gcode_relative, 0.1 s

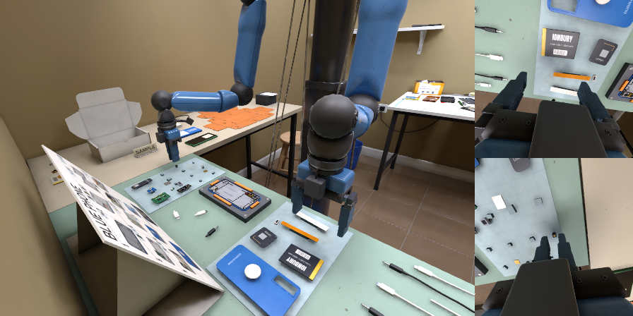R 449 -326 851, 0 0 -100, -8 -100 0, 18. L 451 282 902, 0 0 -100, 0 -100 0, 94. Base. Camera 834 442 1252, -61 -64 -46, -70 71 -6

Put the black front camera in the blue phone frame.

T1 G91 G1 X0.1 Y0.1 Z-4.0 A0.0 B0.0 C0.8 S18.0
